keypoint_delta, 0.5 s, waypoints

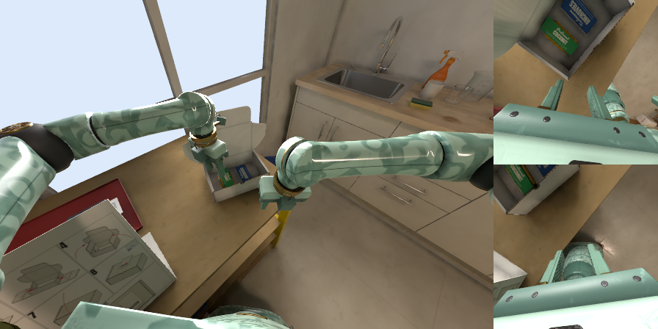R 75 417 240, -12 98 15, 99 11 8, 45. L -101 405 359, 9 100 -2, 77 -8 -63, 46. Base. Camera 1386, 0 73 69, 100 0 0

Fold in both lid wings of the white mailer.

R500500500 L500500500 B512470541
